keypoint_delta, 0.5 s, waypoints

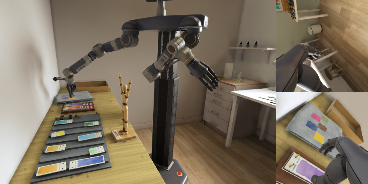R -568 418 1366, 3 100 7, -32 -5 95, 59, tips 15 9 124, 24 84 125, 6 84 125, -10 41 66, -22 39 59. L 337 178 822, 63 65 42, -31 -29 91, 96, tips 15 12 123, 21 -106 124, 4 -106 125, -13 -107 122, -28 -104 102. Base. Camera 533, 0 27 96, 100 -1 0

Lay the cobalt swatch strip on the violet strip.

R595508336492500500501502493t500501500i500499500m500499500r499500500l500500501 L500500500499500501499499501 B500500500
